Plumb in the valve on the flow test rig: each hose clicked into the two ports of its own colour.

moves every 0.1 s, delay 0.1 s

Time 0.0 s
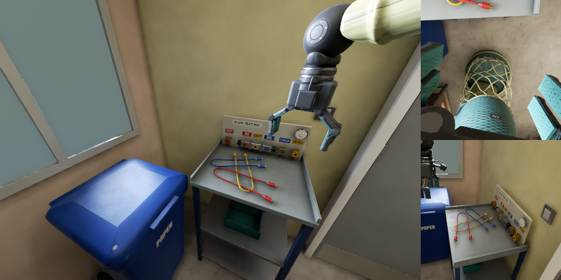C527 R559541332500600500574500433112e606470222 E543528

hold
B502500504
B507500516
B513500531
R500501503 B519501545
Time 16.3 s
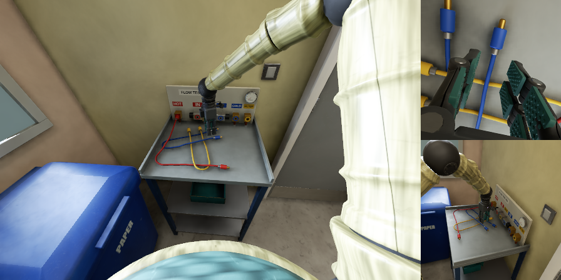C540 R499611404505600501525500403038e563486329 E496540

hold
R500506499500499501500
R500513498499497502500
R500521498499497503500e510513511
R500525499499497503500
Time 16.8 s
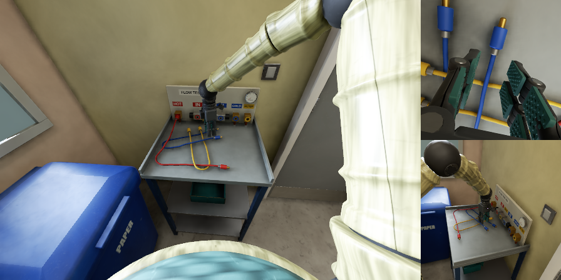C540 R500614403503600501528500404038e565489332 E496540

R500523499
R500518499500499501500
R499510499500500501500
R500504500500500501462
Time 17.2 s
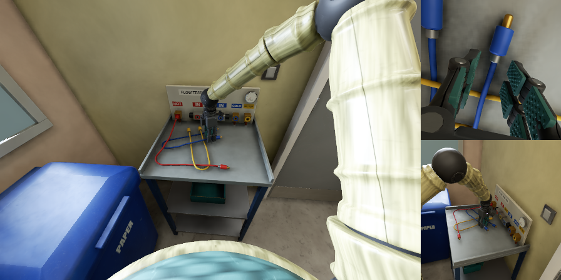C540 R500623403501600500530500405038e565492335 E496540

hold
R500500500
R499500500
hold
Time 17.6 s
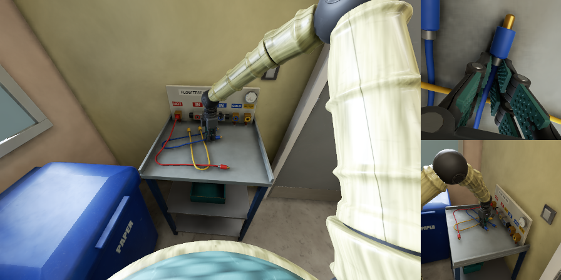C540 R500624403500600500530500405011e566493336 E496540

hold
hold
R501498500
R503496500
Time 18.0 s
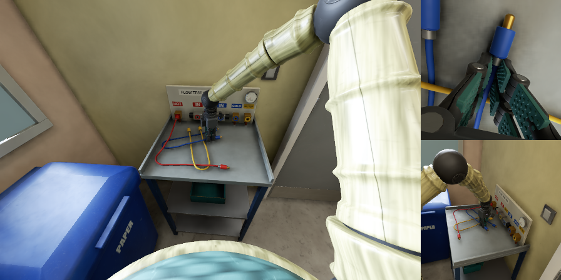C540 R500624403500600500530500405010e566493336 E496540

R505493500
R506490501
R508487502500497499500
R509487503500493499500e513498497
